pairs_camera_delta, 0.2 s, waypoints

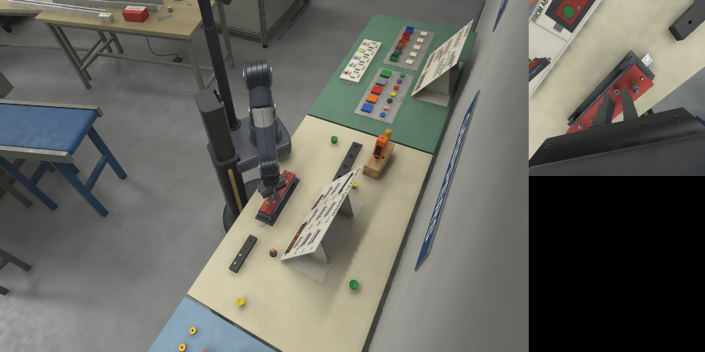R 40 99 1481, 10 60 79, -86 46 -24, 19. Base. Camera 1356, -9 -59 -81

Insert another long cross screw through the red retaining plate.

position x=-8 y=-6 z=-24 rotation rx=+0.1 ry=+0.6 rz=+0.8 grip=+18 | base forward=+0 left=+0 turn_left=+0.0
